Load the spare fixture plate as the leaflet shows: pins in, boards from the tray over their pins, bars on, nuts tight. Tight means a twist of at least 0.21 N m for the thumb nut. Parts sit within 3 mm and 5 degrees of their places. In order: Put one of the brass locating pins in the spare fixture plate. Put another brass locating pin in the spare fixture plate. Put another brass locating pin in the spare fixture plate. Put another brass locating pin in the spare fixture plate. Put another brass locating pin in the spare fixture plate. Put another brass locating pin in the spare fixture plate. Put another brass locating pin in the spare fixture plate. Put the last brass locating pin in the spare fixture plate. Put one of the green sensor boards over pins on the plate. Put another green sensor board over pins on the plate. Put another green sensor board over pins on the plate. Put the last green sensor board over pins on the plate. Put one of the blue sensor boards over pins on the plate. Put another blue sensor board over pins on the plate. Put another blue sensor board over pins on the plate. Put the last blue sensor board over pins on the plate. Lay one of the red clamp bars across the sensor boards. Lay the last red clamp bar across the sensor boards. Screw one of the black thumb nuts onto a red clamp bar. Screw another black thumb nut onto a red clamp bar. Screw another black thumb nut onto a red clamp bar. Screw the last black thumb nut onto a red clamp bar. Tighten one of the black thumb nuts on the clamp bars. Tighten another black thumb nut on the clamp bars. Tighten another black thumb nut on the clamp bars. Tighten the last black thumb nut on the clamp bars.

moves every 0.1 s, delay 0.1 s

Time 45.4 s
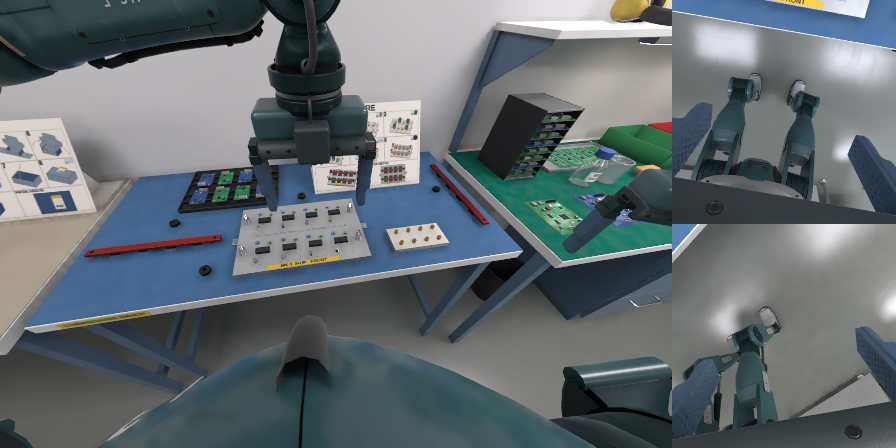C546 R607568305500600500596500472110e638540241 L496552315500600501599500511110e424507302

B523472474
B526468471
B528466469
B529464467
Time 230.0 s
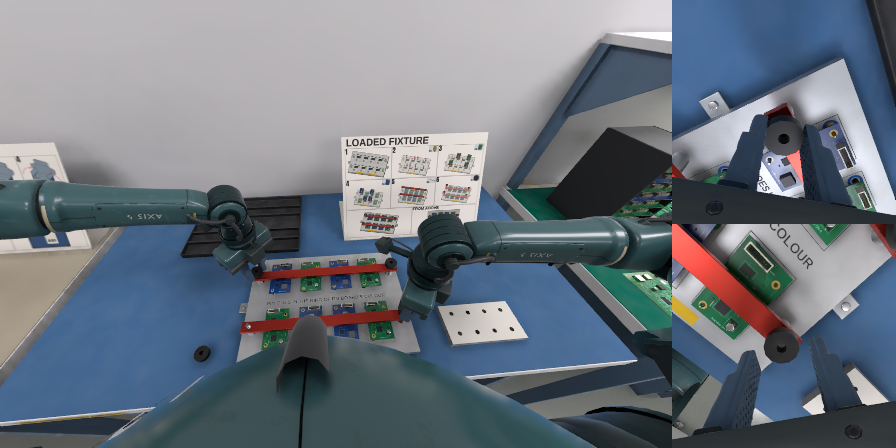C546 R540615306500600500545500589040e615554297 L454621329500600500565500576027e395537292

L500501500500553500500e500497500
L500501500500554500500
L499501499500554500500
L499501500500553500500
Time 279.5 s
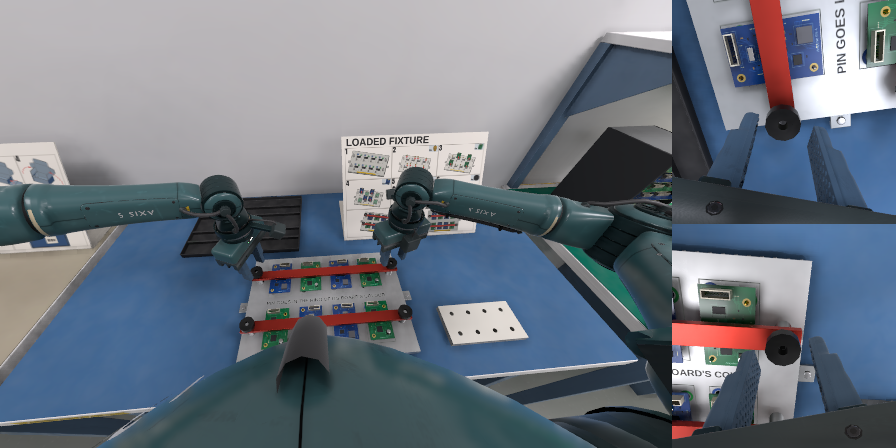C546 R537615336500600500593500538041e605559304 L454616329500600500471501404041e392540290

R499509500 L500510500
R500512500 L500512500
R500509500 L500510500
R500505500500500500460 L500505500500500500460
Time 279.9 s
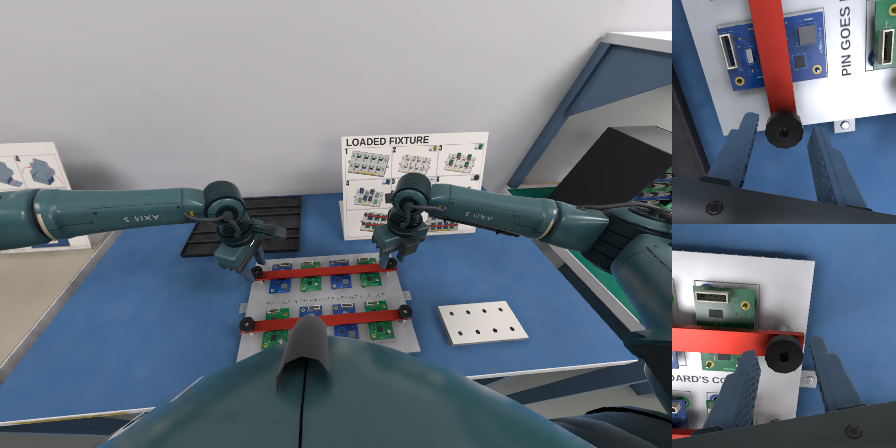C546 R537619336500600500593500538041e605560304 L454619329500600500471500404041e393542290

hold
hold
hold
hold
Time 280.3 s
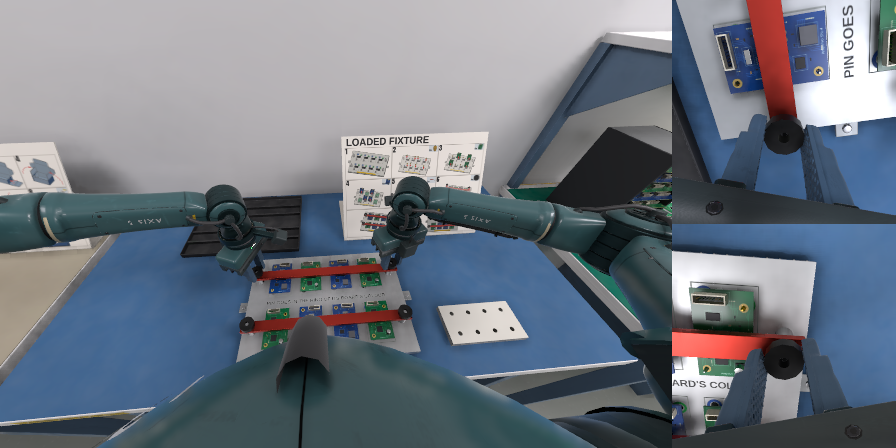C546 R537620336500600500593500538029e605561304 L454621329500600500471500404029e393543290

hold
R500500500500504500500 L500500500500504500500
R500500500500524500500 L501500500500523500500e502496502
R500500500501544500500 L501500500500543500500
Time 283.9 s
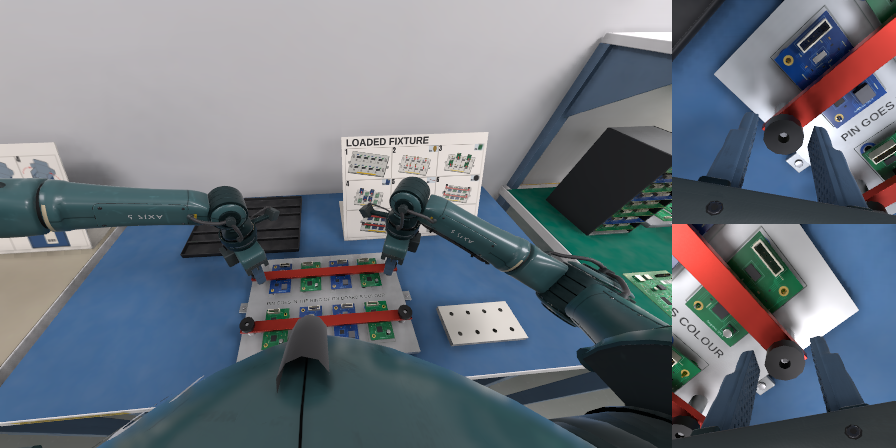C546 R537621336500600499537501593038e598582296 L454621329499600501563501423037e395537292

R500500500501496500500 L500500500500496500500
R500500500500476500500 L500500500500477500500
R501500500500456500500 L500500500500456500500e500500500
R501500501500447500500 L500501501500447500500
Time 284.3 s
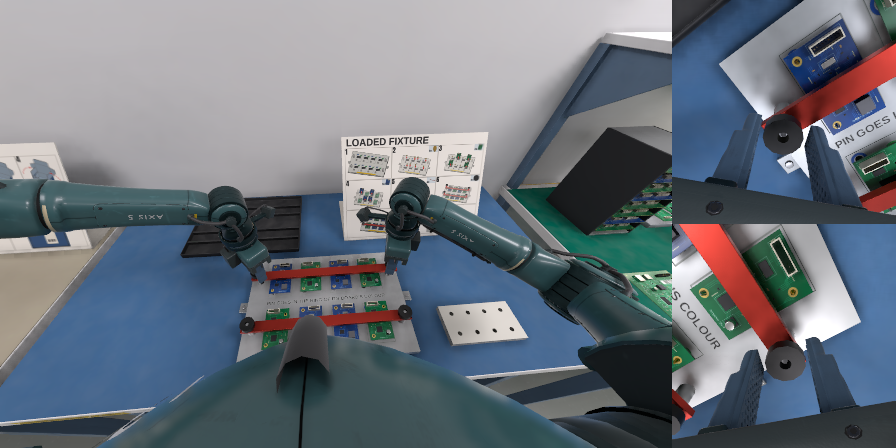C546 R537621336500600499513501599036e599581297 L454621329499600501580501440036e395537292

R500500500499445500500 L500500500500446500500
R500500500499445500500 L500500499500446500500
R500500500500445500500 L500500500500446500500e500500500
R501500500500445500500 L500500500500446500500
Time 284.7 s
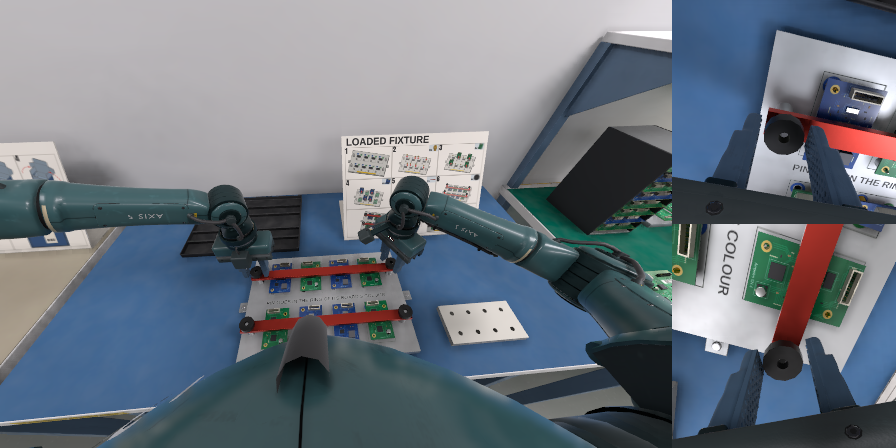C546 R537620336500600499435501576036e601576299 L454621329499600500598501518036e395537292

R501500500500445500500 L500500500500446500500
R500500500500446500500 L500500500500446500500
R500499500499446500500 L500500500500446500500
R500500500499445500500 L500500500500446500500e499500500
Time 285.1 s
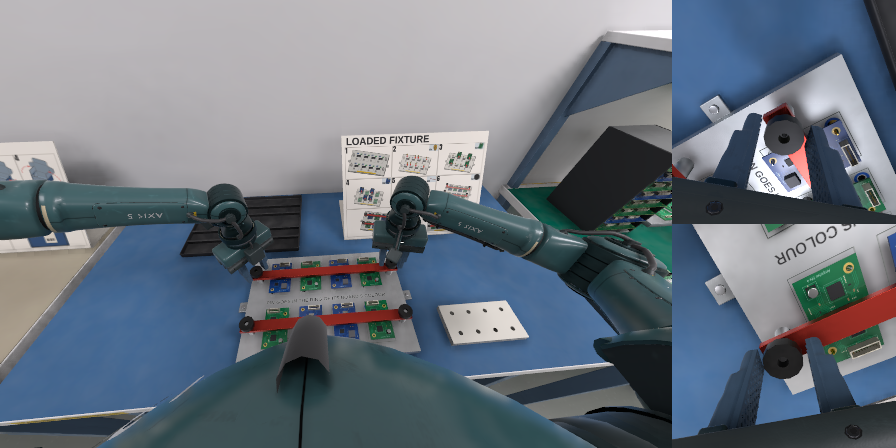C546 R537620336500600500401500514036e602572301 L454620329500600499562501578036e395538292

R500500500500445500500 L500500500500446501500
R500500500500444500500 L500500500500446501500
R500500500500445500500 L501500500500446500500
R500500501500446500500 L500500500501446500500e499501499
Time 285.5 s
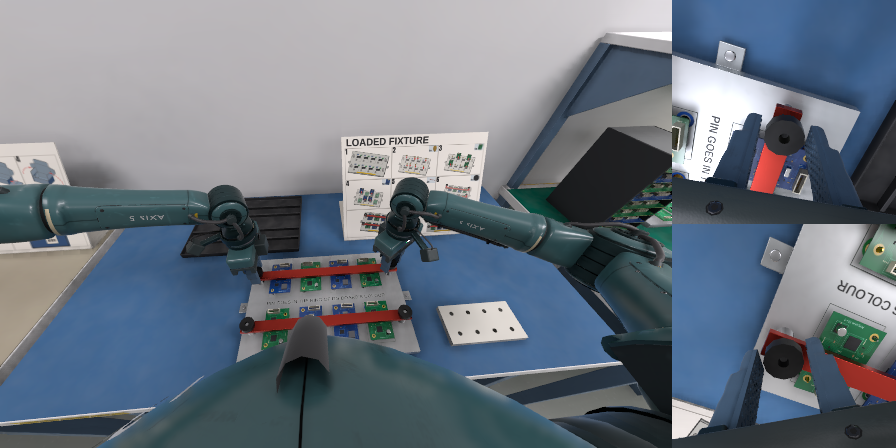C546 R537621336501600500431500427036e603568302 L454621329500600499475501597036e394539292

R500500500499446500500 L500500500500446500500
R501500500499445500500 L500500500500446500500
R500500500500445500500 L499500500500446501500
R500500500500445500500 L500500500500446501500e500501500
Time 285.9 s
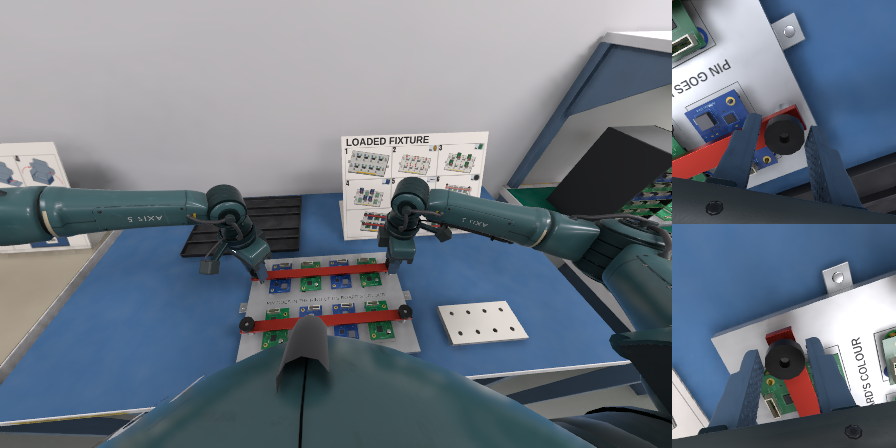C546 R537620336500600500507500400036e604564303 L454621329501600500412501547037e394540291

R500500500500445500500 L500500500500447500500
R500500500500445500500 L500500500500446500500
R500500499499445499500 L500500500500445500500e499502499
R500499500499446499500 L500500500501446500500
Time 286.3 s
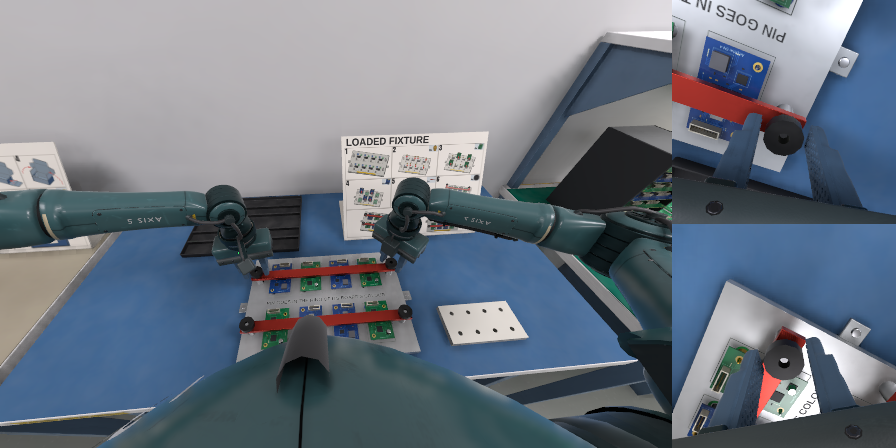C546 R537620336500600501579501439036e605561304 L454621329501600500406501467037e393541291

R500500501500446500500 L500500500500447501500
R500500500500445500500 L500500500500446500500e500500500
R500500500499444500500 L500500500500446500500
R500500500499445500500 L500500500500446500500
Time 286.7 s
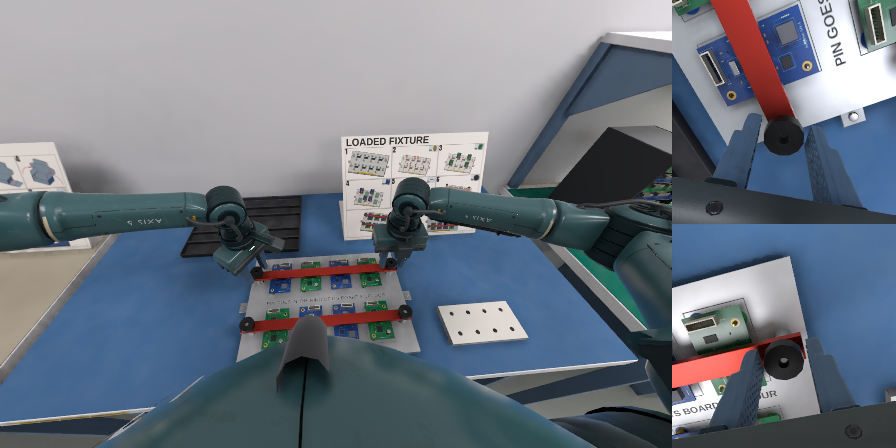C546 R537620336499600501600500507036e605559305 L454621329501600501450501413036e393542290

R500500500500449500464 L500501500500449500464
R500500500500468500500 L500500500500469500500
L500500500500489500500
hold
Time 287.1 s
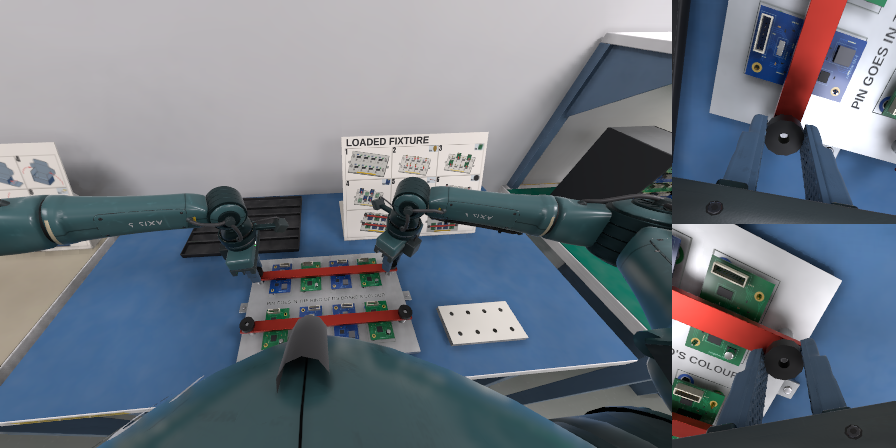C546 R537621336499600500572501570028e605557305 L454621329500600501517501401027e393544290

R501500500500504500500 L500500500500504500500
R501500500500525500500 L500500500500525500500
R500500500500547500500 L500500500500547500500e502495502
R500500500500556500500 L500500500500556500500
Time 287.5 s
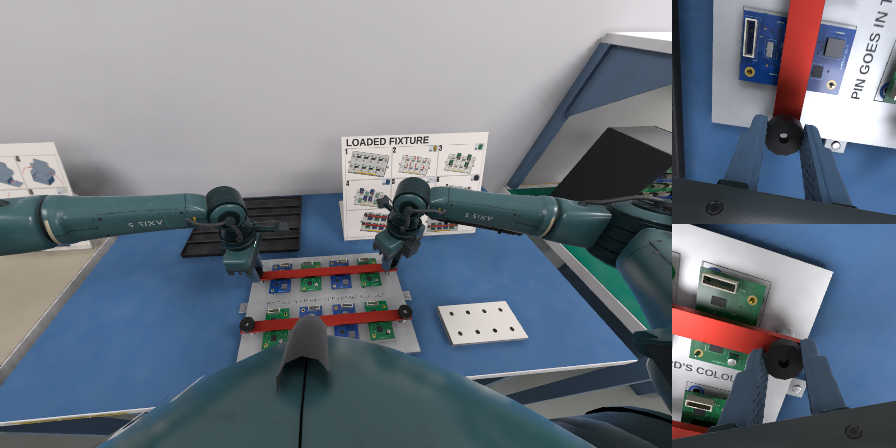C546 R537621336499600500582501557027e605557305 L454621329500600501501501400027e393544290

R500500500500558500500 L500500500500558500500
R500500501501559500500 L500500500500559500500
R500500501501558500500 L500500500500559500500e502495502
R500500501501558500500 L500500500500559500500
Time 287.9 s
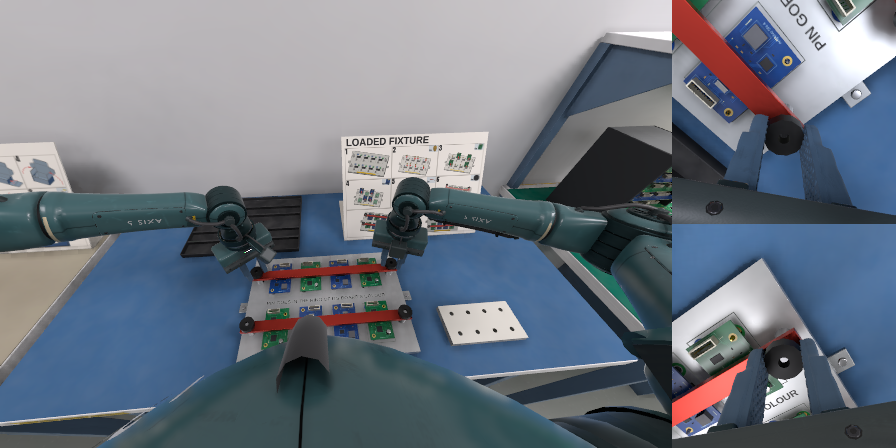C546 R537621336499600500597501475027e605560304 L454621329501600501425501434027e393542290

R500500501501558500500 L500500500500558500500
R500500501501559500500 L500500500500558500500
R500500501501559500500e499504499 L500500500500558500500
R500500501501559500500 L500500500500559500500
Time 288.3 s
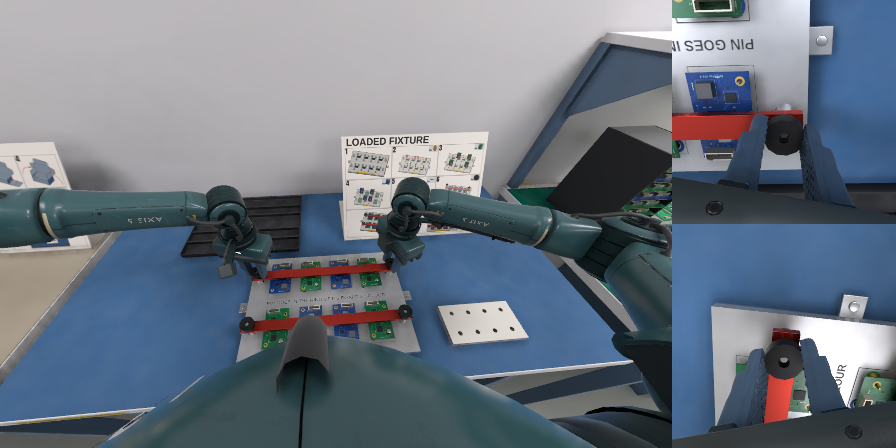C546 R537621336500600500531500405027e604564303 L454621329501600500404501528027e394541291

R500500501501559500500 L500500500500559500500e502495502
R500500501501558500500 L500500500499558500500
R500500501501558500500 L500500500500559500500
R500500501501558500500 L500500500500558500500
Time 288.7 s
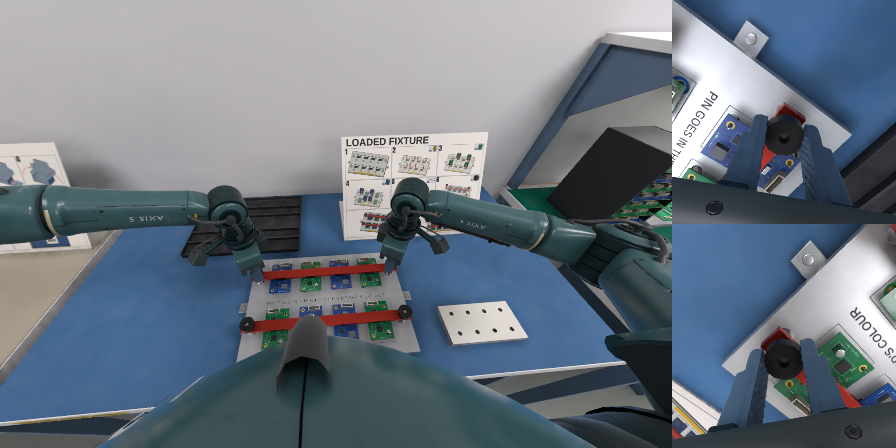C546 R537621336500600500446500416027e604566302 L454621329500600500461500592027e394539292

R500500501501559499500 L500500500499558500500e501497502
R500500501501559499500 L500500500500559500500
R500500501501558499500 L500500500500558500500
R500500501501558499500 L500500500499558500500e501497502
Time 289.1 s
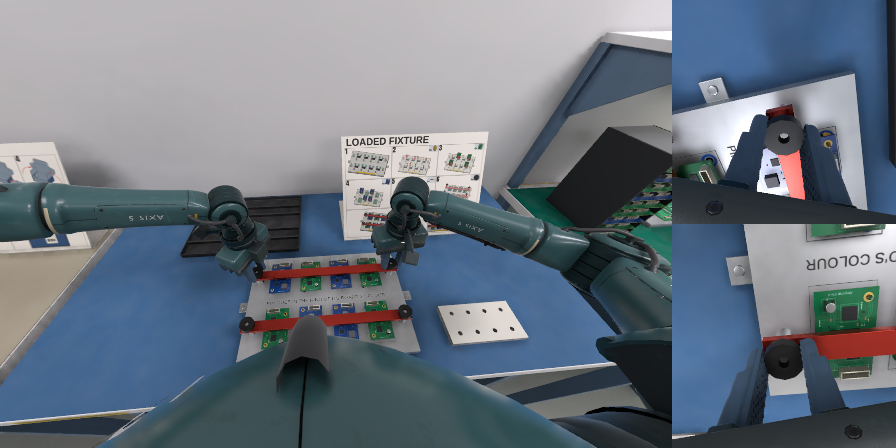C546 R537621336500600499401500489027e603570301 L454621329500600500547500588027e395539292

R500500501501559499500 L500500500499559500500
R500500501501559499500 L500500500499559500500
R499500501501559499500e497506499 L500500500499559500500e501496501
R499500501501558499500e496511498 L500500500499558500500
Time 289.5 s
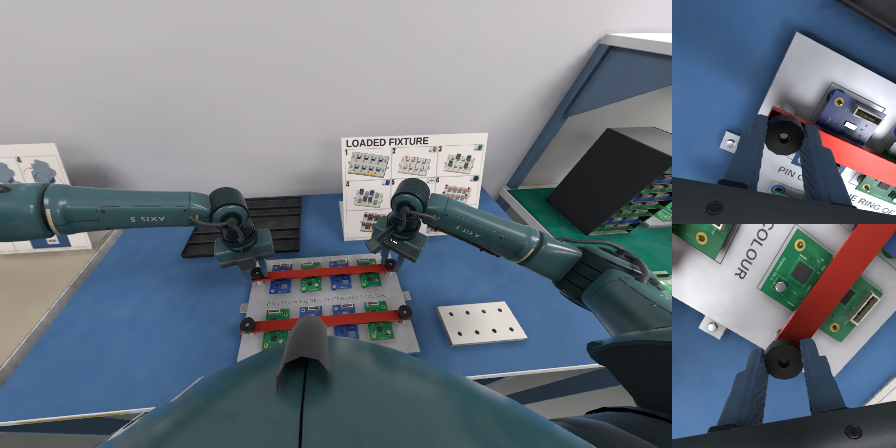C546 R537621336499600499429500570027e602575299 L454622329499600500598500519027e395539292

R499500501501558499500 L500500500499558500500
R499500500500559500500 L500500500500559500500
R499500500500554500500e497506497 L500500500500555500500e501496501
R499500500500533500500e496506497 L500500500500533500500
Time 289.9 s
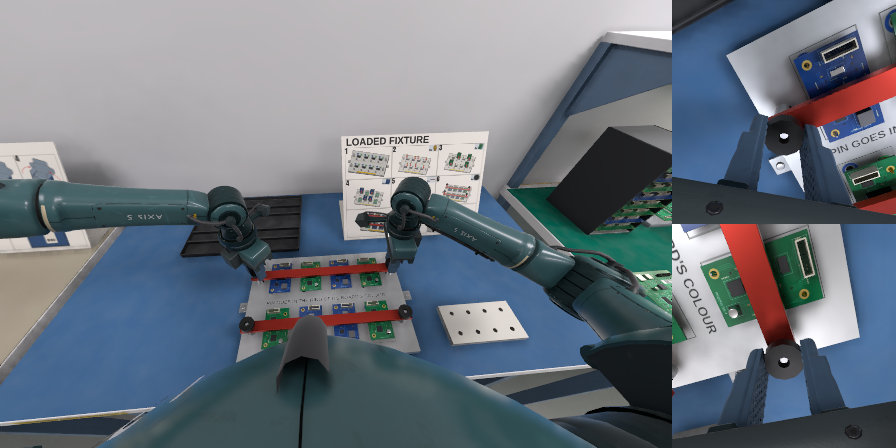C546 R537621336500600499509501600027e600579297 L454621329500600501577501437027e395537292

R499500500500512500500 L500500500500512500500
hold
hold
R499500500500499500515 L500500500500499500515
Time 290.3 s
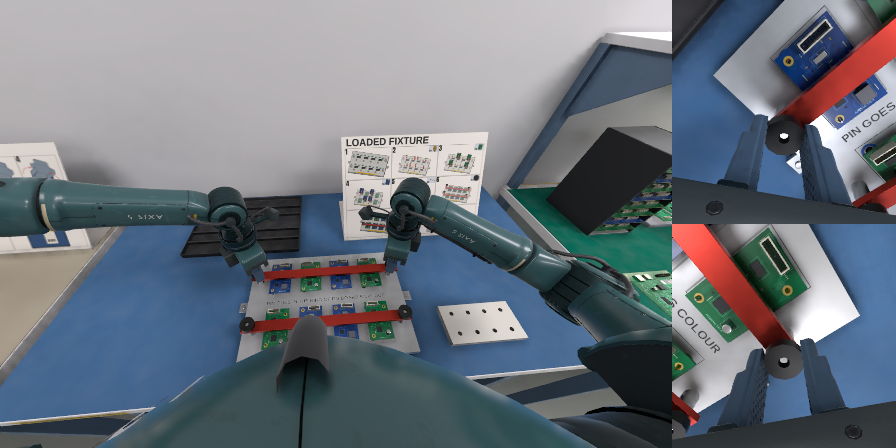C546 R537621336500600499529501596027e599581297 L454622329500600501563501422027e395536292

R499500500500499500509 L500500500500500500509
hold
hold
hold
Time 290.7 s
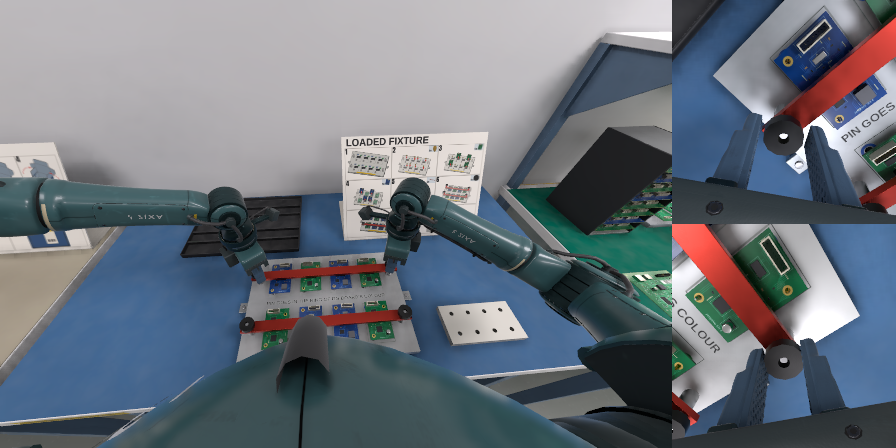C546 R537621336500600499529501596027e599581297 L454621329500600501563501422036e395536292

hold
hold
R500500500500500500500
R500500500500496500500 L500500500500496500500
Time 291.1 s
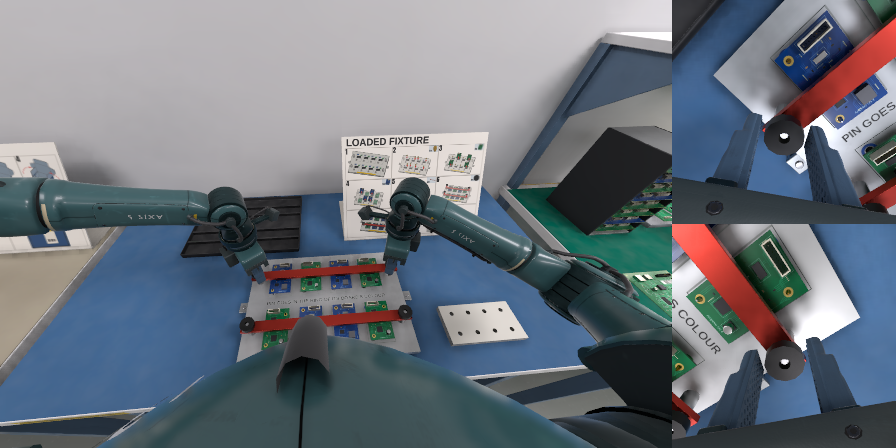C546 R537621336500600499528501596036e599581297 L454622329500600501563501422036e395536292

R500500500500477500500 L500500500500476500500
R501500500500456500500 L500500500500456500500
R501500500500447500500 L500500500500447500500
R500500500499445500500 L500500500500445500500e500502500
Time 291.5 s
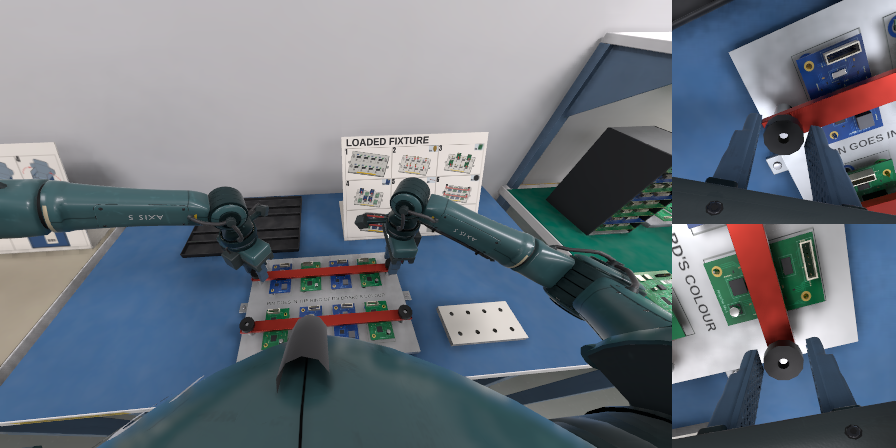C546 R537621336500600499494501600036e600579298 L454622329500600501586501449036e395537292

R500500500499445500500 L500500500500445500500
R501500500500444500500 L500500500500444500500
R500500500500445500500 L500500500500444500500e500501500
R500500500500445500500 L500500500500445500500
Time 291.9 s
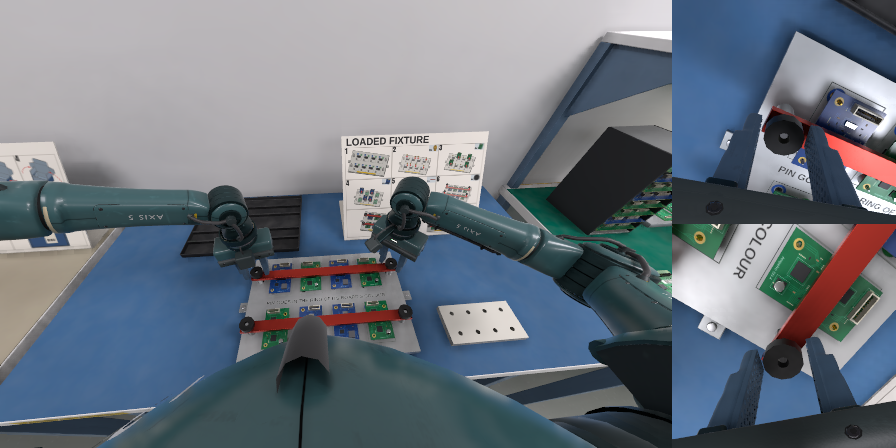C546 R537621336500600499422501562036e602574300 L454621329500600500595500530036e395538292

R500500500500445500500 L500500500500445500500
R501500500500445500500 L500500500500444500500
R500500500500445500500 L500500500500445500500e500500501
R500500500499445500500 L500500500500445500500
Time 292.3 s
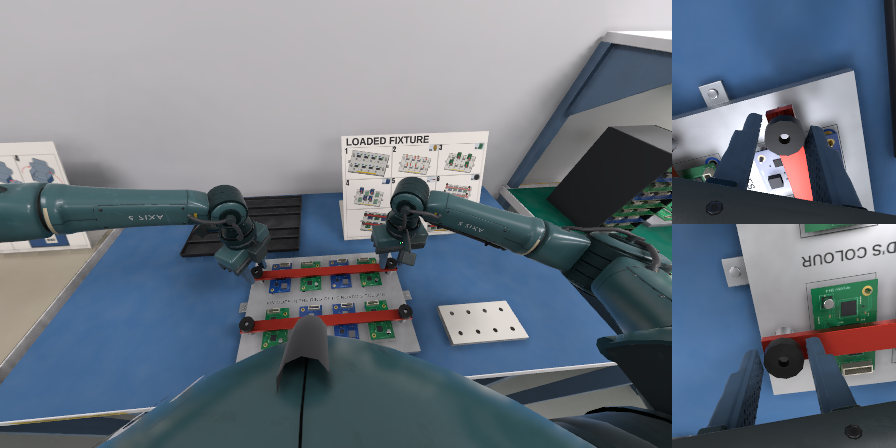C546 R537621336500600500404500474036e603570301 L454621329500600499532501595036e394539292

R500500500499445500500 L501500500500445500500
R500500500500445500500 L500500500500445500500
R500499500500445500500 L500500500500445501500e500501500
R500500500500445500500 L500500499500445501500
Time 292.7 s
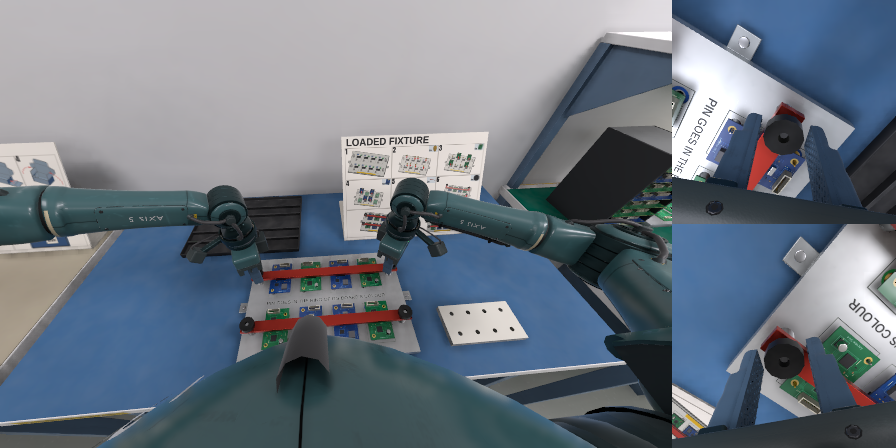C546 R537621336500600500455500411036e604567302 L454621329501600500451501587036e394540291

R500500500500445500500 L500500500500445500500
R500500500500445500500 L500500500500445500500
R500500500499445500500 L500500500500445500500e500499500
R500500500499445500500 L500500500500444500500
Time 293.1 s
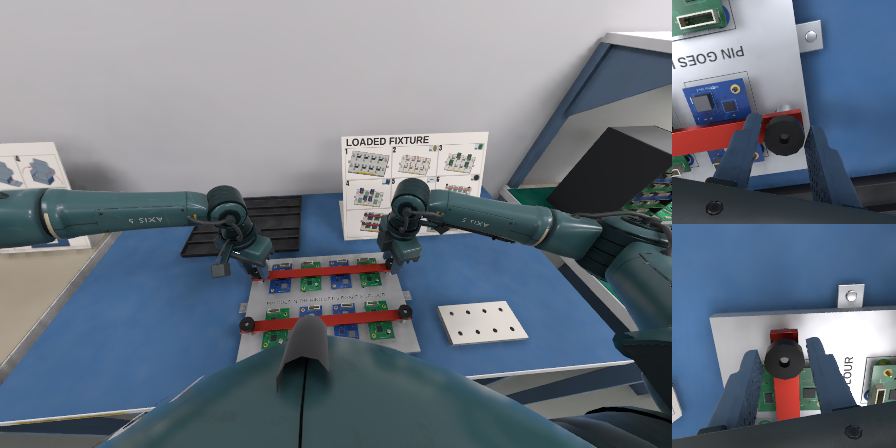C546 R537621336500600501536501407036e605563303 L454621329501600500402501522036e394541291

R500500500500445500500 L500500500500445501500
R500500500500445500500 L500500500500445501500
R500500500500445500500 L500500500500445500500
R500500500500445499500 L500500500500445500500
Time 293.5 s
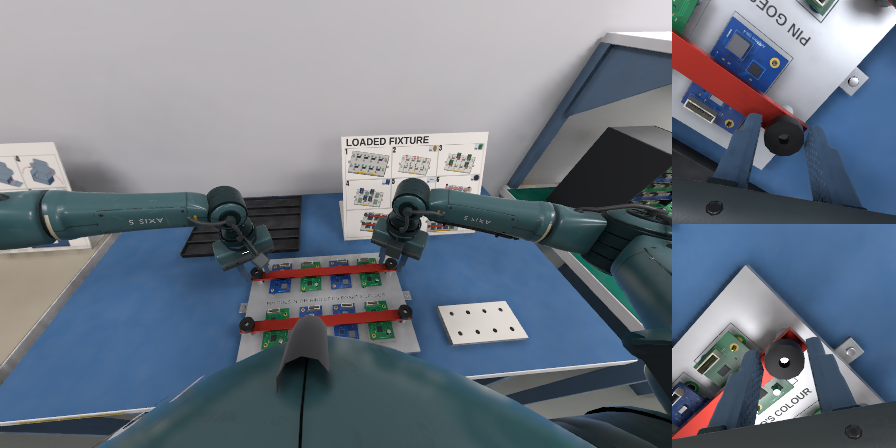C546 R537621336499600500594501465036e605560304 L454621329501600500419501442036e394542291

R500500500500445499500 L500500500500445501500e500502500
R500500500499444500500 L500500500500444501500
R501500500499445500500 L500500501500444500500
R500499500500449500464 L500500500501449500464e499501499
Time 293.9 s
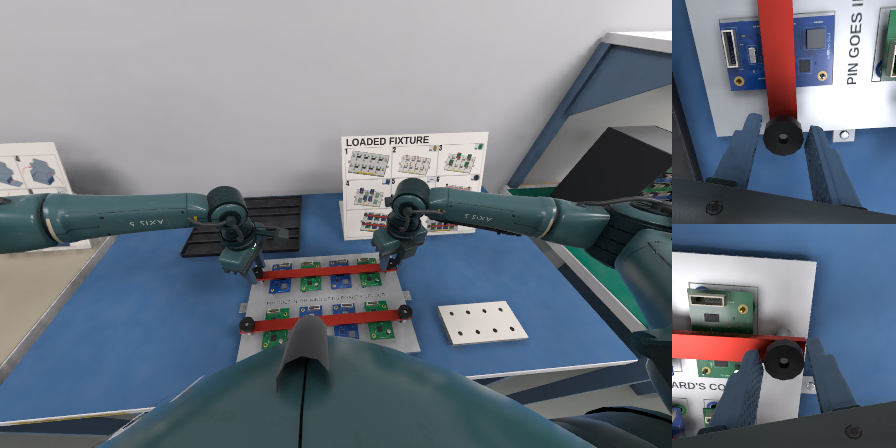C546 R537621336499600500589501546036e605558305 L454621329500600500489500401036e393543290

R500500500500468500500 L499500500500468500500
R500500500500489500500 L500500500500489500500
hold
R500500500500504500500 L500500500500504500500
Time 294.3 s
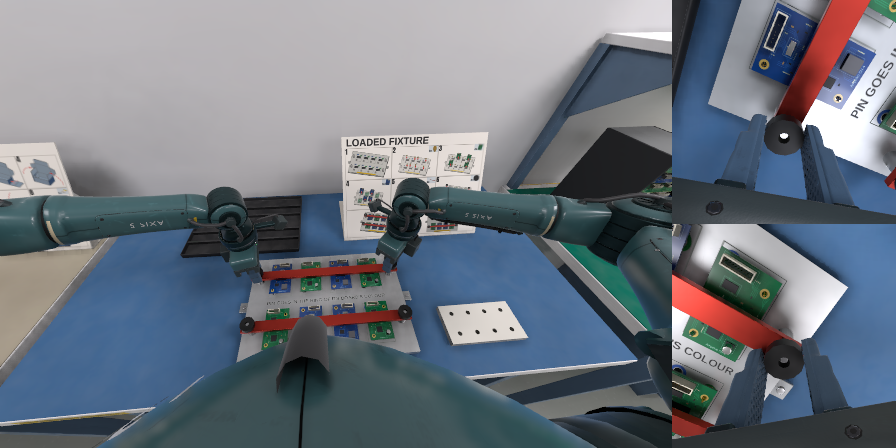C546 R537621336499600500564501576029e605557305 L454622329500600501528501404029e393544290

R500500500500524500500 L500500500500524500500
R500500500500544500500 L500500500500544500500
R500500500500553500500 L500500500500553500500
R500500500500555500500 L500500500500556500500e502495502
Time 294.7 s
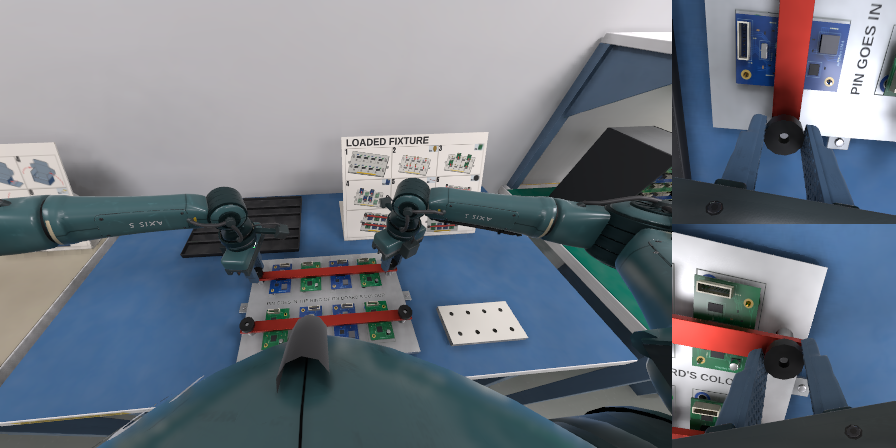C546 R537621336499600500591501541029e605558305 L454622329500600501484501401029e393544290

R500500500500555500500 L500500500500556500500
R500500500501555500500 L500500500500555500500
R500500501501556500500 L500500500500555500500
R500500501500555500500 L500500500500555500500e502495502
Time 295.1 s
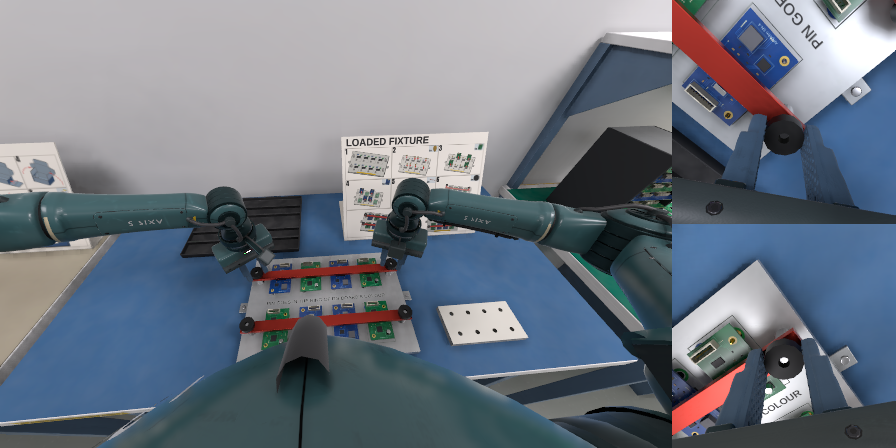C546 R537621336500600500591501460029e605560304 L454622329501600501416501446029e393542290

R500500501500555500500 L500500500499555500500
R500500501501556500500 L500500500499556500500
R500500501501555500500e499504499 L500500500500556500500
R500500501501555500500 L500500500500555500500
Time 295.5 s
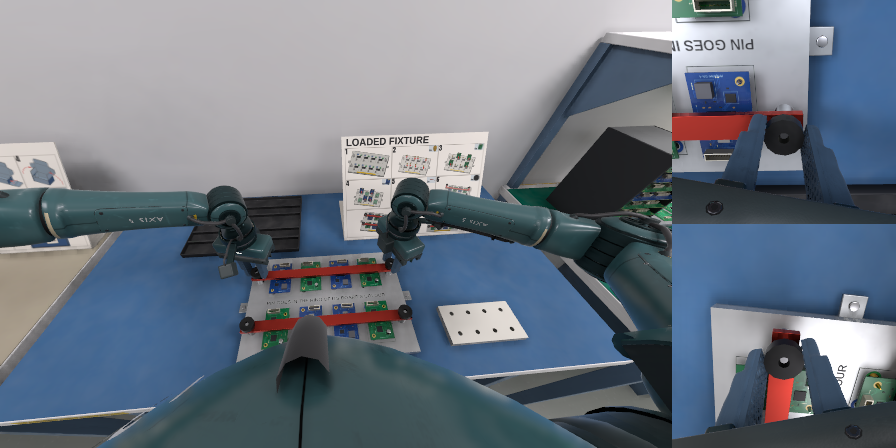C546 R537621336500600500541500409029e604564303 L454621329501600500401501517029e394541291

R500500501501556500500 L500500500500555500500
R500500501501555500500 L500500500500556499500e502495502
R500500501501555500500 L500500500500556499500
R500500501501556500500 L500500500500555500500
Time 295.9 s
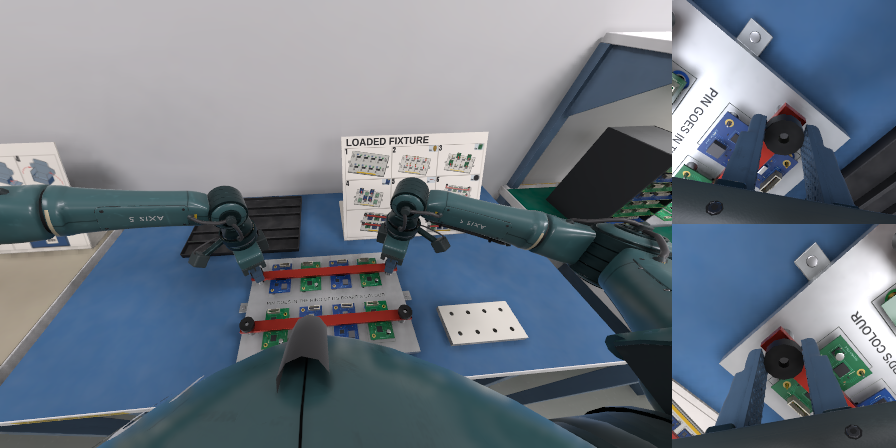C546 R537621336500600499450499413029e604566303 L454621329500600500456500590029e394539292

R500500501501555499500 L500500500499555500500
R500500501501555499500 L500500500499556500500
R500500501502555499500 L500500500499555500500
R500500501501555499500 L500500500499555500500e501496502
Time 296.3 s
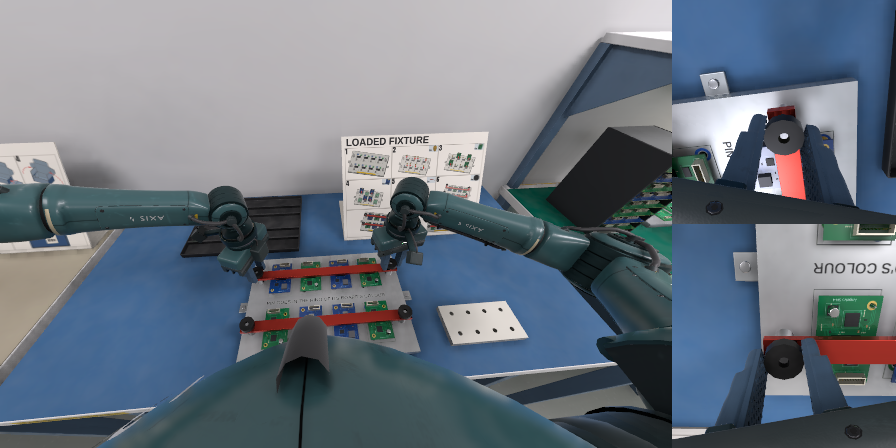C546 R537621336500600499402500479029e603570301 L454621329500600500538500593029e395539292

R500500501501555499500 L500500500499555500500
R500500501501556500500 L500500500499555500500
R499500501501555500500 L500500500499555500500
R499500501501555500500e497506499 L500500500500555500500e502496501
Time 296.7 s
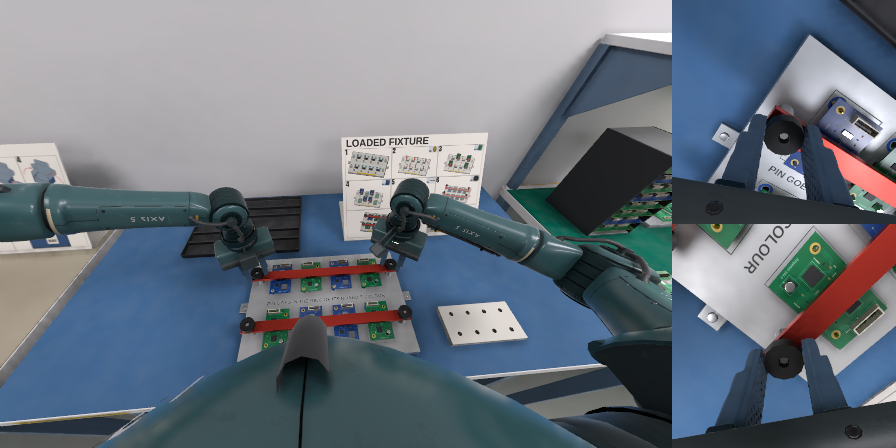C546 R537622336500600499419501559029e602574299 L454622329500600500594500535029e395539292

R499500501501555500500 L500500500500556500500
R499500500500555500500 L500501500500556500500
R499500501501555500500 L500501500500555500500
R499500501501551500500 L500501500500551500500
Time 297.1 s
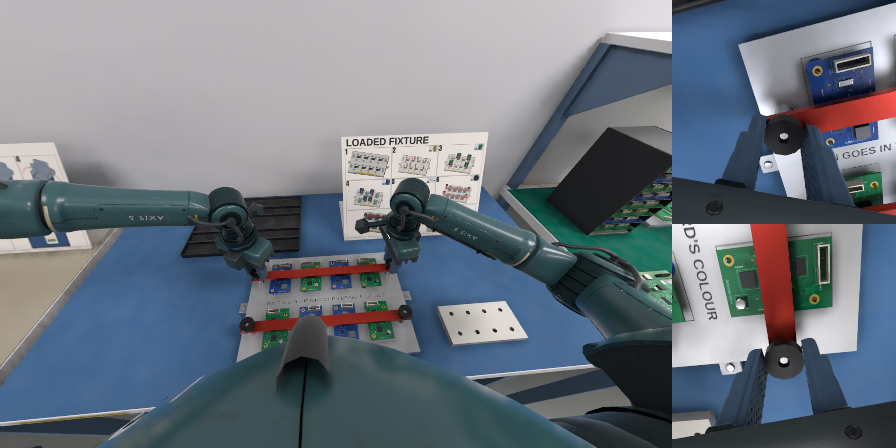C546 R537621336500600499489501599029e600578298 L454622329500600501588501453029e395537292

R499500500501532500500 L500500500500532500500
R499500500501511501500 L500500500500511500500
hold
hold
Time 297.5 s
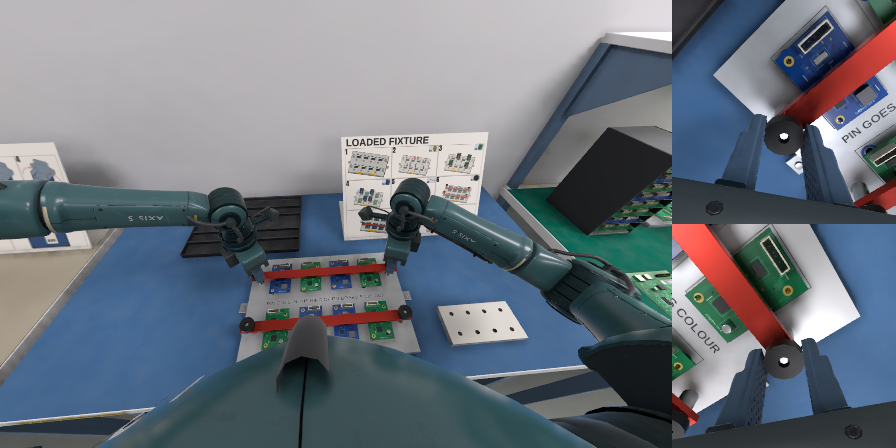C546 R537621336499600499529501596029e599581297 L454622329500600501564501423029e395537292

R499500500500499500514 L500500500500500500515
R499500500500499500507 L500500500500500500507
hold
R500501500500500500500
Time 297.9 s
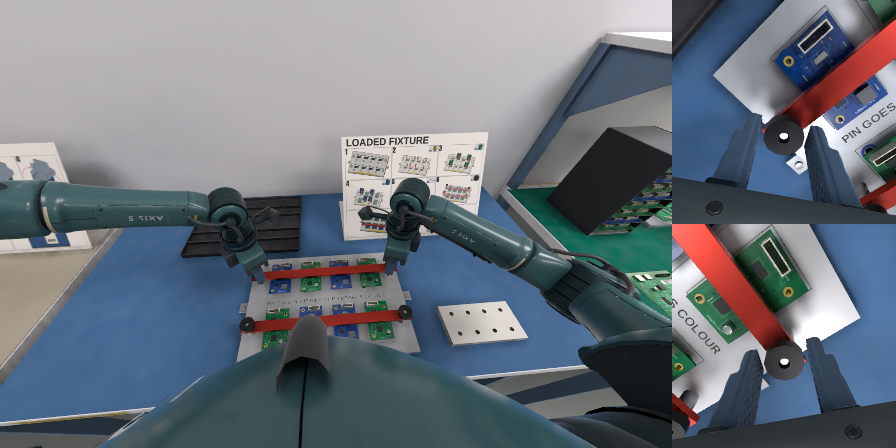C546 R537621336499600499528501596036e599581297 L454622329500600501563501423036e395537292

R500500500500497500500 L500500500500496500500
R500500500500480500500 L500500500500475500500e503498502
R501500500500462500500 L500500500500453500500
R501500500500454500500 L500500500500444500500
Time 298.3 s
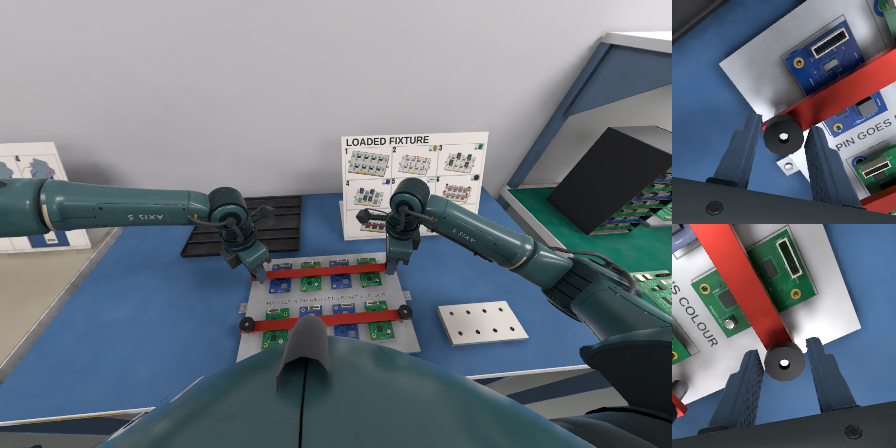C546 R537621336499600499507501600036e599580297 L454621329499600501581501442036e395536292

R500500500500452500500 L500500500500441500500
R500500500500452500500 L500500500500441500500e501501501
R501500500500452500500 L500500500500441500500
R500500500500452500500 L500501500500441500500
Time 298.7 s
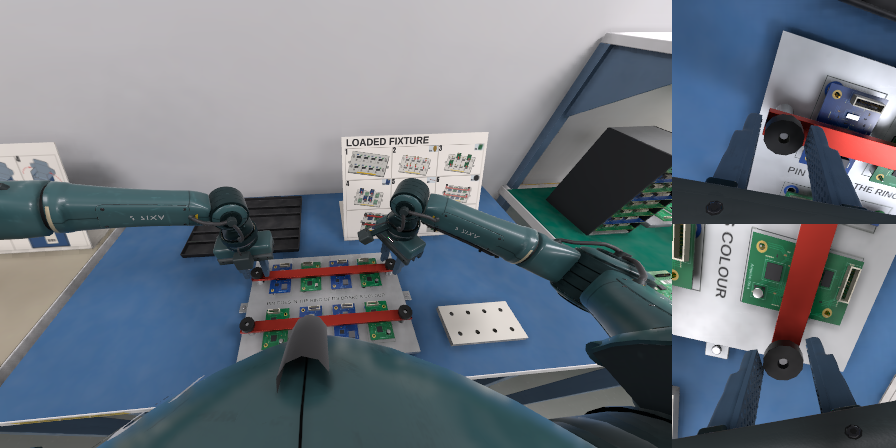C546 R537622336500600499440500580036e601576299 L454622329499600500597501526036e395538292

R500500500499452499500 L500501500500441500500
R500500500500452499500 L500500500500441500500e499501500
R500500500500452500500 L500499500500441500500
R501500500499453500500 L500499500500442500500
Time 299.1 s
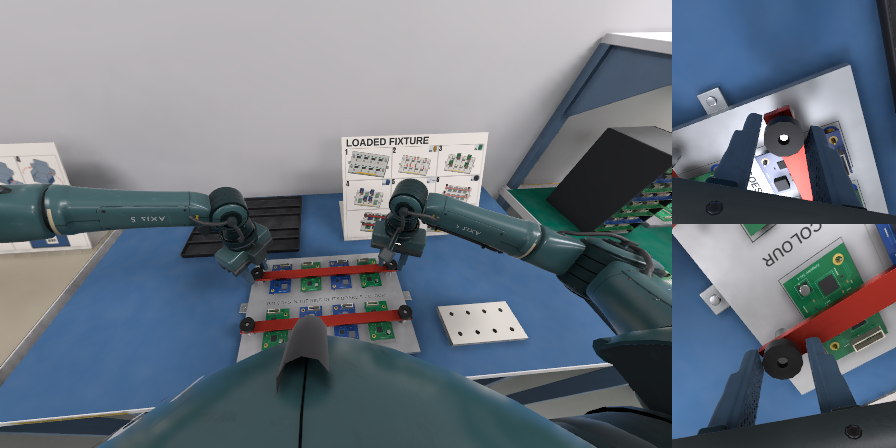C546 R537622336501600500404501528036e602572301 L454622329500600500550500587036e395539292

R500499501499453500500 L500500500500442500500
R500500500500452500500 L500500500500441500500e500500500
R500500500500452500500 L500500499500441501500
R500500500499453500500 L501500500500442501500
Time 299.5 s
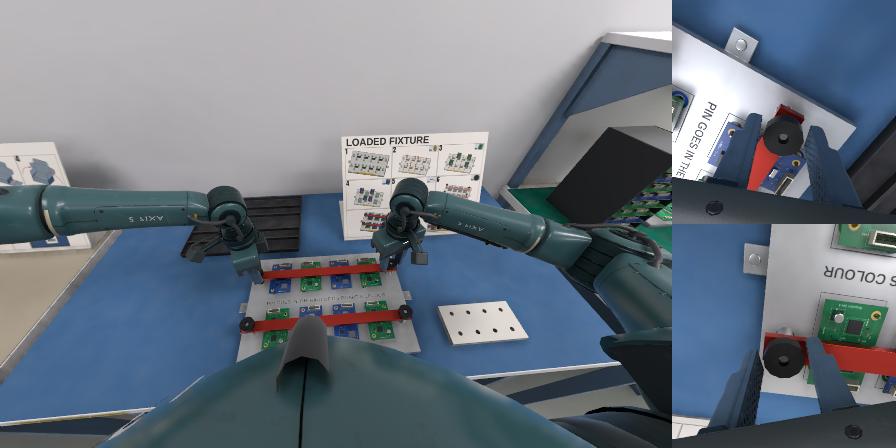C546 R537621336501600500414501448036e603568302 L454622329501600499453501588036e394539291

R500500500499453500500 L500500500500442500500
R500500500500452500500 L499501500500441500500
R500500500500452500500 L500500500500441500500e499501499
R500500500499452500500 L500500500500441501500
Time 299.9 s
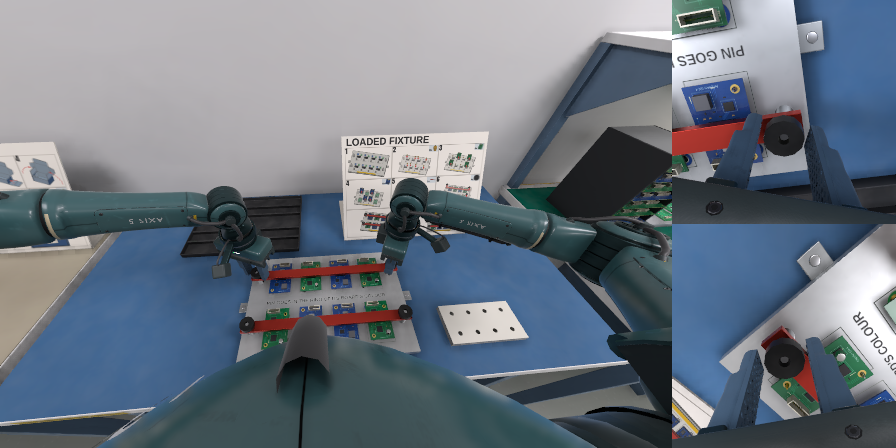C546 R537621336501600501470501405036e604566303 L454622329501600500402501520036e394541291

R500500500499452500500 L500500500500442501500
R500500500500453500500 L500500500500442500500
R500500500500452500500 L500500500501441500500e499501499
R500500500500452500500 L500500500500441501500
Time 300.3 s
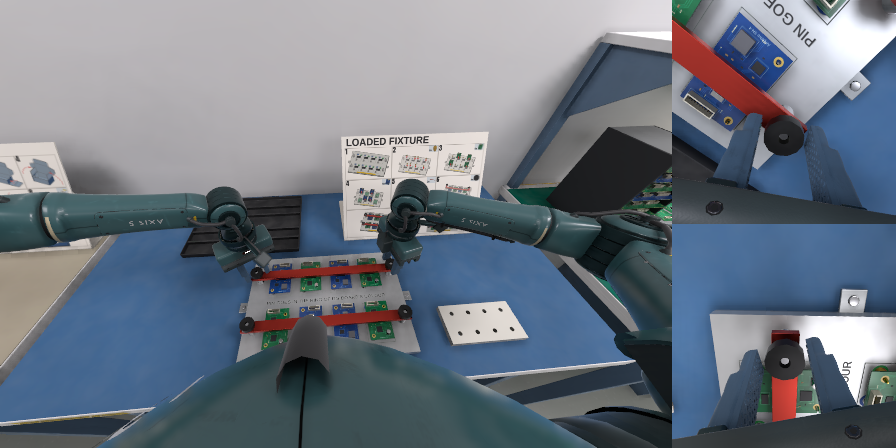C546 R537621336500600501541501409036e604563304 L454622329501600500423501436036e393542290

R500500500499453500500 L500500500500442500500
R500500500499452500500 L500500500500441500500
R500500500500455500464 L500500500500445500464e500501500
R500500500500472500500 L500500500500466500500
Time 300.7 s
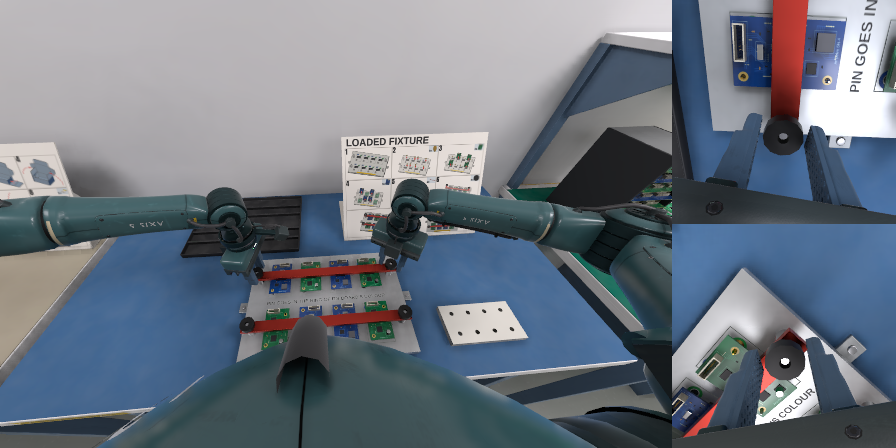C546 R537621336500600500591501459035e605560304 L454622329500600501501501400036e393544290

L500500500500488500500
R500499500500499500500
hold
hold
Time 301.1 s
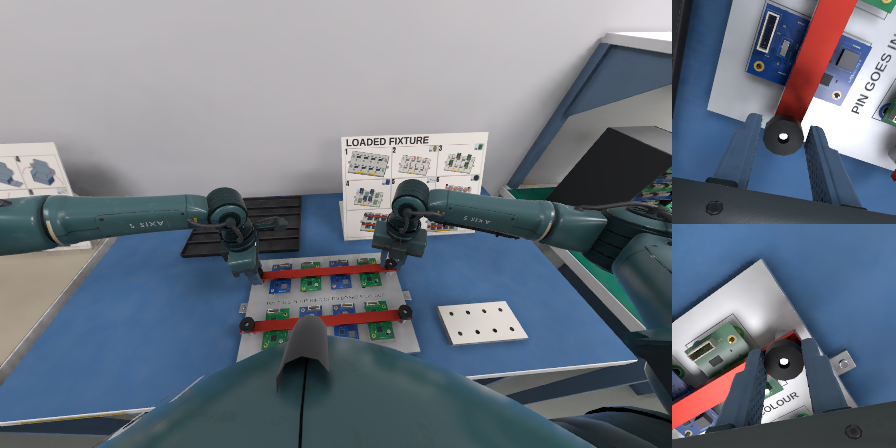C546 R537621336499600500597501474029e605560304 L454622329500600501521501402035e393544290

hold
L500500500
R500499500500502500500 L500500500500504500500
R500499500500514500500 L500500500500524500500
